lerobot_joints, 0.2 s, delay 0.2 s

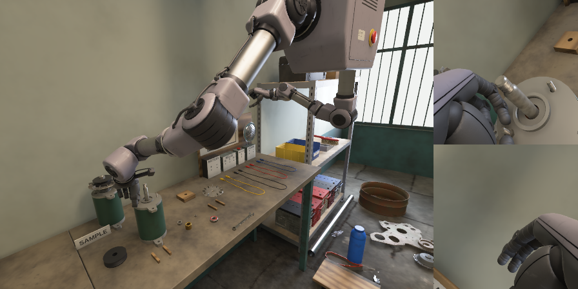R joints -4 11 124 39 -35 -23, 544 -221 428, 71 29 -65, 60 24 76, 36, tips 15 22 124, 23 73 126, 5 73 125, -11 40 66, -27 38 59. L joints -7 46 77 72 -43 -41, 403 548 152, 0 0 -100, -95 32 0, 4, tips 15 -33 108, 22 -60 110, 5 -44 74, -11 -40 66, -27 -38 59. Torso joints 713. Base. Camera -305 738 556, 74 -61 -29, -65 -76 -6
{"right_j1.pos": -4.2, "right_j2.pos": 11.4, "right_j3.pos": 123.7, "right_j4.pos": 39.4, "right_j5.pos": -35.1, "right_j6.pos": -23.1, "right_grip.pos": 38, "right_thumb_x.pos": 14.7, "right_thumb_y.pos": 21.5, "right_thumb_z.pos": 124.3, "right_index_x.pos": 22.8, "right_index_y.pos": 72.7, "right_index_z.pos": 125.7, "right_middle_x.pos": 5.0, "right_middle_y.pos": 72.5, "right_middle_z.pos": 125.2, "right_ring_x.pos": -11.3, "right_ring_y.pos": 40.2, "right_ring_z.pos": 66.2, "right_little_x.pos": -27.0, "right_little_y.pos": 37.6, "right_little_z.pos": 59.3, "left_j1.pos": -7.0, "left_j2.pos": 45.9, "left_j3.pos": 77.4, "left_j4.pos": 72.1, "left_j5.pos": -43.4, "left_j6.pos": -41.2, "left_grip.pos": 5, "left_thumb_x.pos": 15.4, "left_thumb_y.pos": -32.7, "left_thumb_z.pos": 108.4, "left_index_x.pos": 22.1, "left_index_y.pos": -60.2, "left_index_z.pos": 109.9, "left_middle_x.pos": 5.0, "left_middle_y.pos": -43.9, "left_middle_z.pos": 73.8, "left_ring_x.pos": -11.3, "left_ring_y.pos": -40.0, "left_ring_z.pos": 65.7, "left_little_x.pos": -27.1, "left_little_y.pos": -37.8, "left_little_z.pos": 59.0, "t1.pos": 713.2, "forward.pos": 0.0, "left.pos": 0.0, "turn_left.pos": 0.0}

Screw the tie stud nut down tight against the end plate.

{"right_j1.pos": -4.2, "right_j2.pos": 11.4, "right_j3.pos": 123.7, "right_j4.pos": 39.4, "right_j5.pos": -35.1, "right_j6.pos": -23.0, "right_grip.pos": 38, "right_thumb_x.pos": 14.8, "right_thumb_y.pos": 21.3, "right_thumb_z.pos": 124.3, "right_index_x.pos": 22.9, "right_index_y.pos": 72.8, "right_index_z.pos": 125.7, "right_middle_x.pos": 5.0, "right_middle_y.pos": 72.5, "right_middle_z.pos": 125.1, "right_ring_x.pos": -11.5, "right_ring_y.pos": 40.2, "right_ring_z.pos": 65.5, "right_little_x.pos": -27.1, "right_little_y.pos": 37.7, "right_little_z.pos": 59.1, "left_j1.pos": -10.8, "left_j2.pos": 43.9, "left_j3.pos": 81.9, "left_j4.pos": 56.2, "left_j5.pos": -37.5, "left_j6.pos": -17.6, "left_grip.pos": 4, "left_thumb_x.pos": 15.3, "left_thumb_y.pos": -32.4, "left_thumb_z.pos": 108.0, "left_index_x.pos": 21.7, "left_index_y.pos": -59.5, "left_index_z.pos": 109.9, "left_middle_x.pos": 5.0, "left_middle_y.pos": -43.9, "left_middle_z.pos": 73.9, "left_ring_x.pos": -11.3, "left_ring_y.pos": -40.0, "left_ring_z.pos": 66.0, "left_little_x.pos": -27.1, "left_little_y.pos": -37.8, "left_little_z.pos": 59.3, "t1.pos": 713.1, "forward.pos": 0.0, "left.pos": 0.0, "turn_left.pos": 0.0}
